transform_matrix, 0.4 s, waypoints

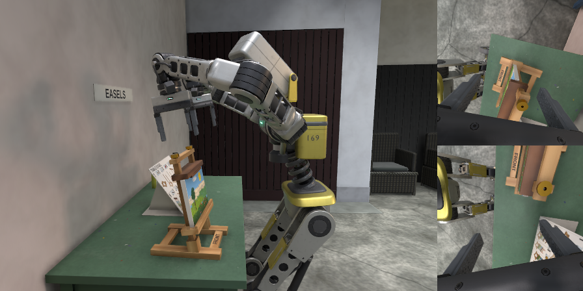R 351 -17 1110, -18 3 -98, 95 28 -16, 90. L 390 306 1109, -18 2 -98, 98 -4 -18, 90. Base. Camera 243 1157 1198, 4 -99 -14, -100 -4 -1
right matrix: -0.271 0.946 -0.178 0.351 0.959 0.280 0.028 -0.017 0.076 -0.164 -0.984 1.110; gripper: 0.090
left matrix: 0.043 0.983 -0.177 0.390 0.999 -0.040 0.017 0.306 0.010 -0.178 -0.984 1.109; gripper: 0.090
base: 0.000 0.000 0.000

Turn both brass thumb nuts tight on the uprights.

done
